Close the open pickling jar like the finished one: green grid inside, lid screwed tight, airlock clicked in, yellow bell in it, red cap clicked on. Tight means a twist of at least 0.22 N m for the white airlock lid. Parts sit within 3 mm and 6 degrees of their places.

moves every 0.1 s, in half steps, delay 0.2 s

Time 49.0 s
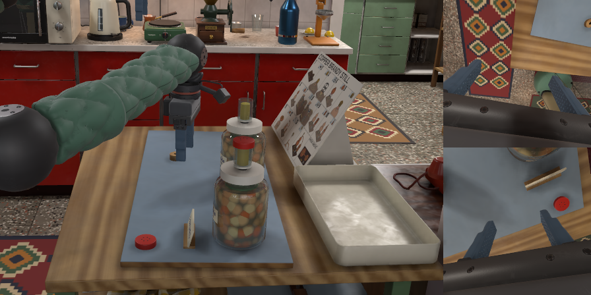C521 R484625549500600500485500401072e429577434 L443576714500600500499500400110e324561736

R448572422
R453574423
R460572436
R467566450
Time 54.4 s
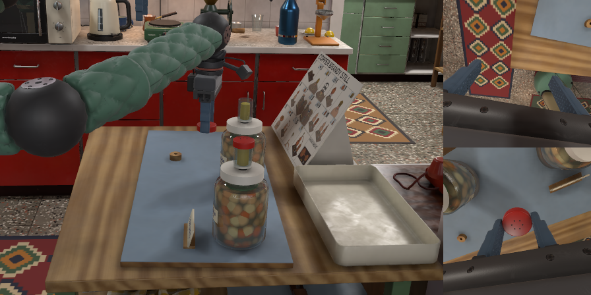C521 R498613571499600500485500401044e436572458 L443576714500600500499500400110e324561736

R554450588
R557458591
R557470589
R547492575
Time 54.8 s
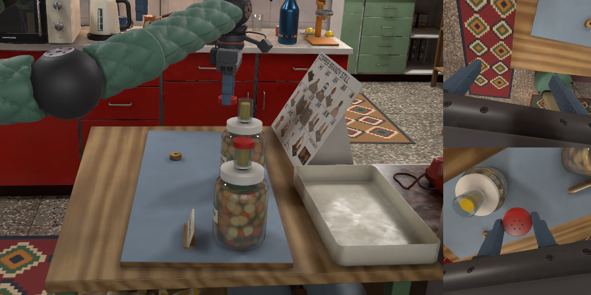C521 R510603590499600500485500401044e437566483 L443576714500600500499500400110e324561736

R537512559
R522524532
R509524512
R501514498
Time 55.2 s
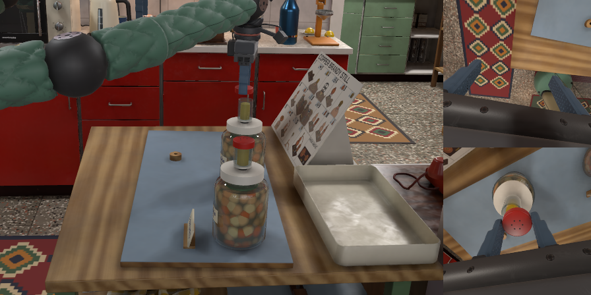C521 R520602605499600500485500401044e434565510 L443576714500600500499500400110e324561736

hold
hold
hold
R496506499
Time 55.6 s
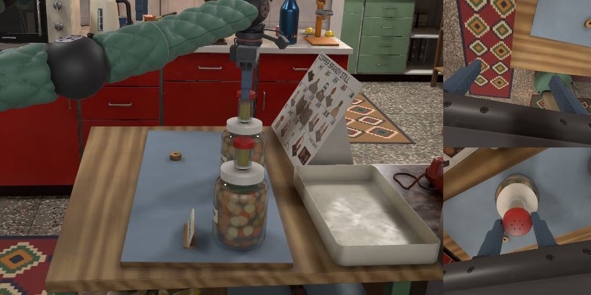C521 R521605606500600500485500401044e434566513 L443576713500600500499500400110e324561736

R497512497
R497512495
R497506495
hold
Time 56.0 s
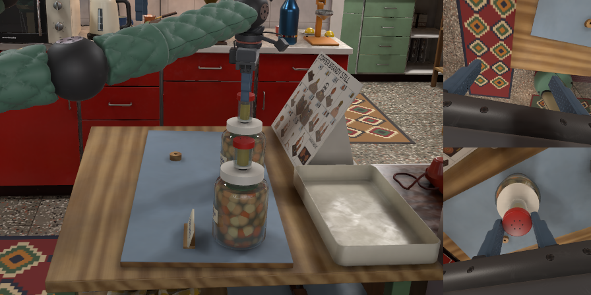C521 R521607606500600500485500401044e434567513 L443576714500600500499500400110e324561736

hold
hold
R496498499
R495502497
R495506497
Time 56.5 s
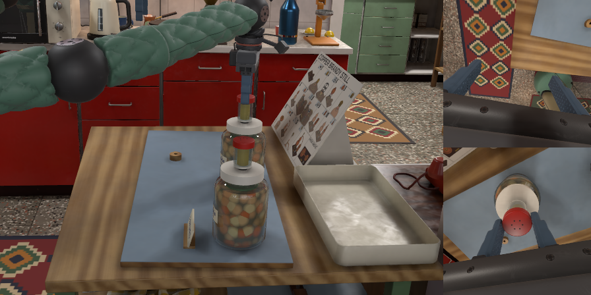C521 R521608606500600500485500401044e434568512 L443576714500600500499500400110e324561736

R497508497
R498508499
R498512499
R498516499
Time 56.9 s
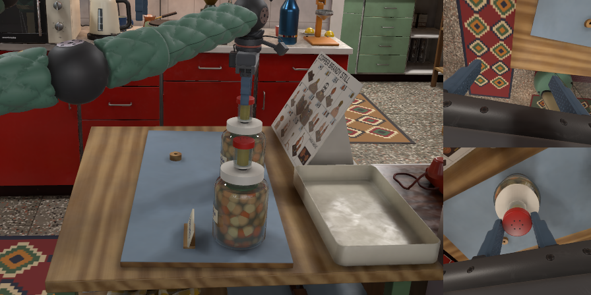C521 R521609606500600500485500401044e434568512 L443576714500600500499500400110e324561736

R498520499
R496524499
R497498497
hold
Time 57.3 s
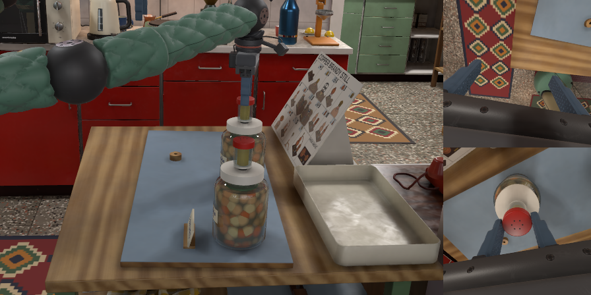C521 R521609606500600500485500401044e434569513 L443576714500600500499500400110e325560736

hold
hold
hold
hold
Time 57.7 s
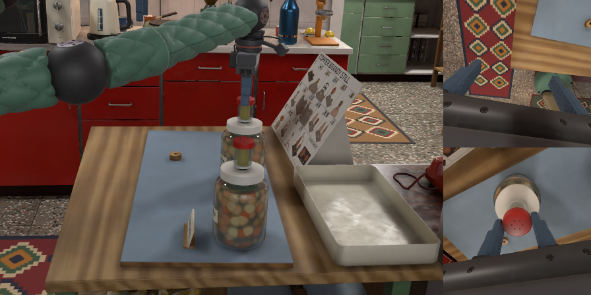C521 R521609606500600500485500401044e434569513 L443577714500600500499500400110e325561736

R496494499
R496492499
hold
hold
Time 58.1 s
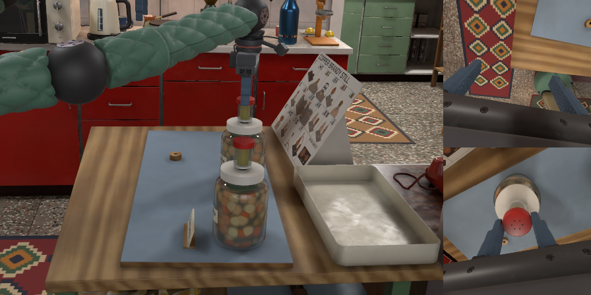C521 R521609606500600500485500401044e434569512 L443576714500600500499500400110e324561736

R495492497500500500526
hold
hold
hold
hold
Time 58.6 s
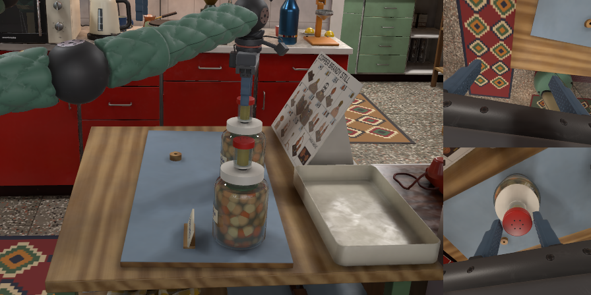C521 R521609606500600499485499401061e434568512 L443576714500600500499500400110e324561736

hold
R498496499
R498480499
R492460494502500500540
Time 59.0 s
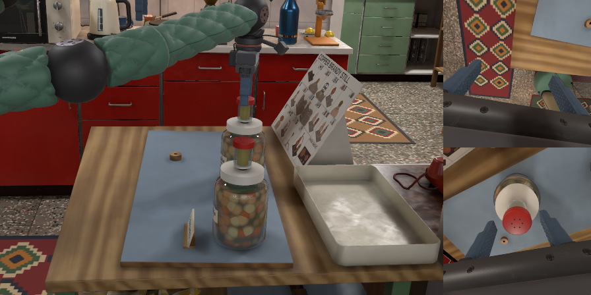C521 R521609606500600500485500401070e434568513 L443576714500600500499500400110e324561736

R476446479
R458440461
R436446441
R421458427
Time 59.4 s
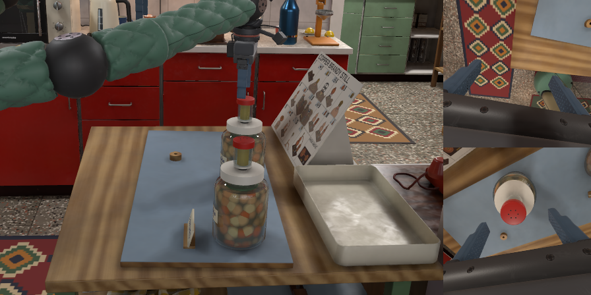C521 R518601604500600500485500401107e434565510 L443576714500600500499500400110e324561736

R412470418
R411478423
R417484429
R430488441
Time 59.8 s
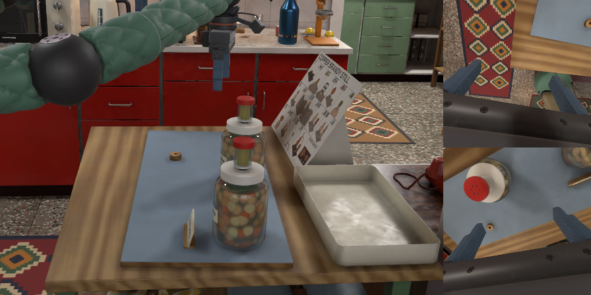C521 R502593590501600500485500401110e436561486 L443576713500600500499500400110e324561736

R450492456
R466494471
R484496485
hold
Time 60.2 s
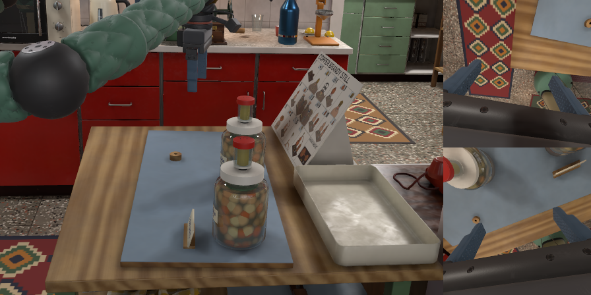C521 R490592579501600500485501401110e435561467 L443576714500600500499500400110e324561736

hold
hold
hold
hold
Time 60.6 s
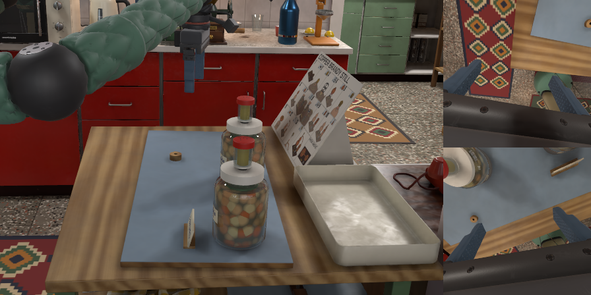C521 R489592578500600500485500401110e435561465 L443576714500600500499500400110e324561736

hold
hold
hold
hold
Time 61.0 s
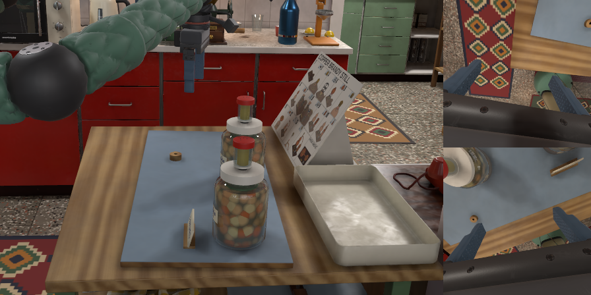C521 R489592578500600500485500401110e435561465 L443576714500600500499500400110e324561736

hold
hold
hold
hold
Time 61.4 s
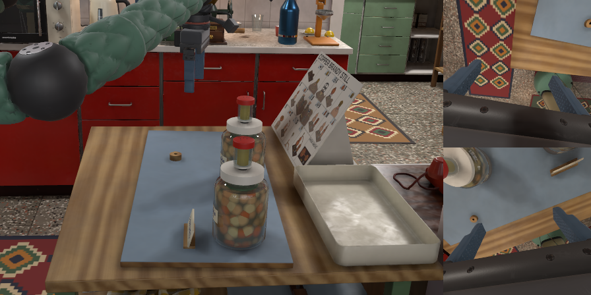C521 R489592578500600500485500401110e435561465 L443576714500600500499500400110e324561736

done
